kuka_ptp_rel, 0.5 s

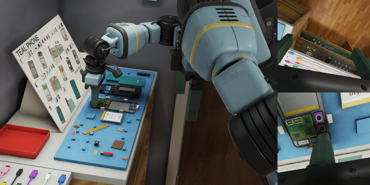R joints 122 64 -96 98 -90 86 -131, 513 -394 33, 0 0 -100, 26 96 0, 0. L joints 160 40 -81 114 -46 106 -96, 330 157 335, 0 0 -100, 0 100 0, 110. Torso joints 375. Base. Camera 538 923 744, -12 -88 -45, -99 10 7

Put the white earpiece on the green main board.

R: PTP_REL {A1 1.26, A2 4.16, A3 0.48, A4 -1.83, A5 0.68, A6 2.11, A7 13.66}
R: GRIP(30.7)
L: PTP_REL {A1 -0.63, A2 0.29, A3 -0.31, A4 0.77, A5 -0.35, A6 -0.60, A7 0.06}
SET_torso({t1 4.9})
